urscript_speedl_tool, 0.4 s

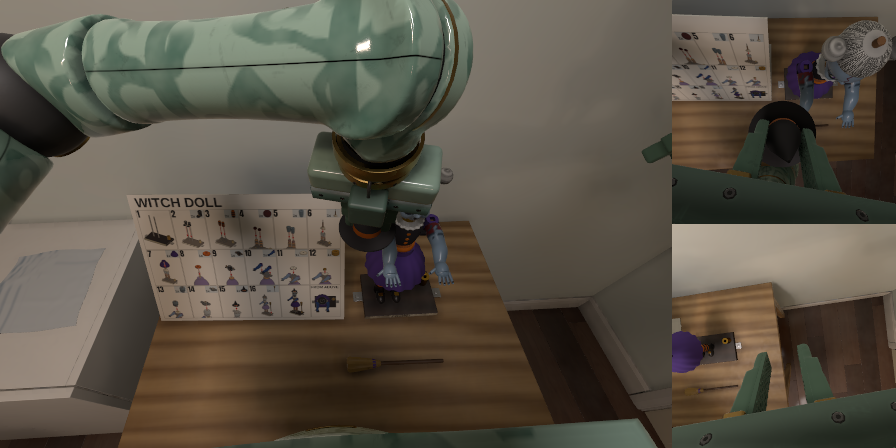R 453 257 327, -5 94 33, 99 0 14, 29. L 40 280 228, 5 97 25, 98 0 -21, 32. Base. Head -3 52. Camera 680, 0 79 62, 100 0 0

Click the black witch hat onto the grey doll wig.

speedl(in_tool([0.000, 0.000, 0.000, 0.00, 0.00, 0.00]), a=5) # right
rq_move(188) # right
speedl(in_tool([0.139, 0.146, -0.034, -0.04, 0.00, 0.17]), a=5) # left
rq_move(255) # left
set_base([0.000, 0.000, 0.000])
set_head([0.00, 0.00])
